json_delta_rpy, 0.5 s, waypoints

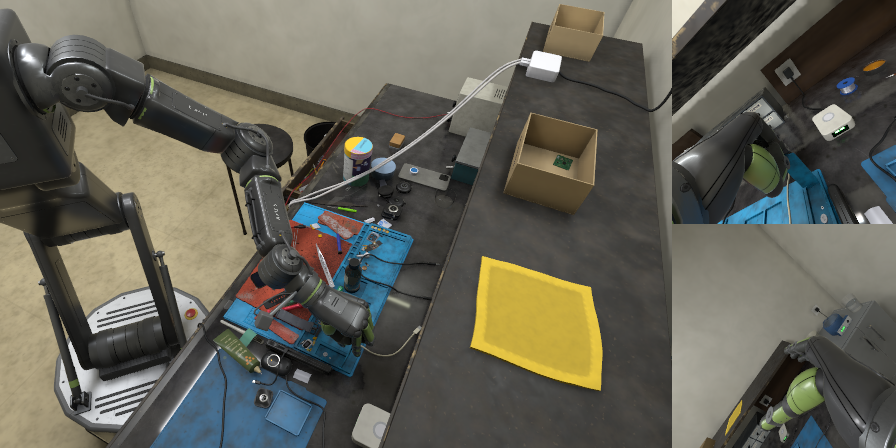R 533 -107 1246, 11 99 0, 99 -11 0, 96, tips 15 -12 123, 21 106 124, 4 106 125, -13 107 122, -28 104 102. L 483 564 834, 30 24 -92, -65 -65 -39, 0, tips 21 -44 80, 18 -47 124, 6 -44 74, -10 -40 66, -22 -39 60. Camera 783 390 1578, -62 25 -74, 34 94 3

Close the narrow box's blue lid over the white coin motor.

{"right": {"position": {"x": 0.2, "y": 0.1, "z": 0.0}, "rotation": {"roll": 0.1, "pitch": 0.0, "yaw": 0.0}}, "left": {"position": {"x": -45.1, "y": -46.3, "z": -17.3}, "thumb": {"thumb_x": 0.3, "thumb_y": 0.2, "thumb_z": 0.7}, "index": {"index_x": -0.1, "index_y": -1.9, "index_z": 0.7}, "middle": {"middle_x": 0.0, "middle_y": 0.0, "middle_z": -0.1}, "ring": {"ring_x": 0.0, "ring_y": -0.1, "ring_z": -0.3}, "little": {"little_x": 0.1, "little_y": 0.0, "little_z": -0.1}}}
